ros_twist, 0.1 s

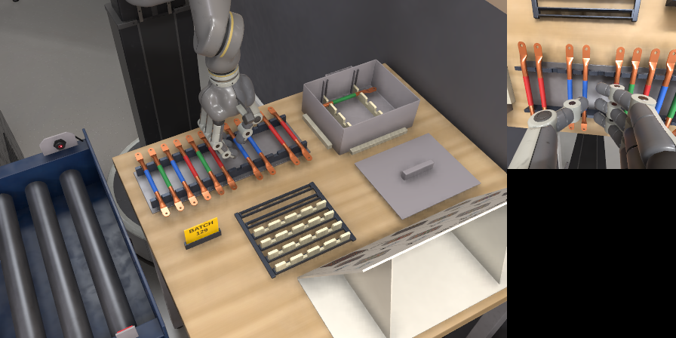R 494 -21 905, 1 7 -100, -2 -100 -7, 10, tips 0 -17 175, 30 16 178, 0 16 178, -30 16 178. Base. Camera 1222 -352 1714, -58 30 -75, 47 88 -1

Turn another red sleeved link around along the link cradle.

twist: {linear: {x: -0.004, y: -0.110, z: 0.009}, angular: {x: -0.76, y: 0.03, z: 0.00}}
gripper: {position: 0.011}
thumb: {thumb_x: 0.000, thumb_y: 0.000, thumb_z: 0.000}
index: {index_x: 0.000, index_y: 0.000, index_z: 0.000}
middle: {middle_x: 0.000, middle_y: 0.000, middle_z: 0.000}
ring: {ring_x: 0.000, ring_y: 0.000, ring_z: 0.000}
cmd_vel: {linear: {x: 0.000, y: 0.000}, angular: {z: 0.00}}
